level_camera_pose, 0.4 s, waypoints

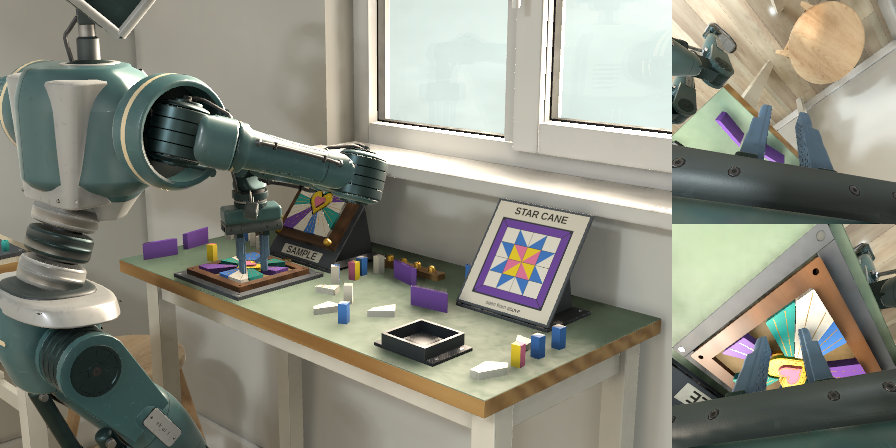R -169 536 1792, 1 100 2, -94 1 -33, 32. L -494 417 2097, 0 100 -1, 18 1 98, 28. Base. Camera 572, 0 25 97, 100 2 0
R458634698501600502406501467032 L376604774500600499518501598028 B500500500

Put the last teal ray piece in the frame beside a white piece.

R458633698501600502406501467028
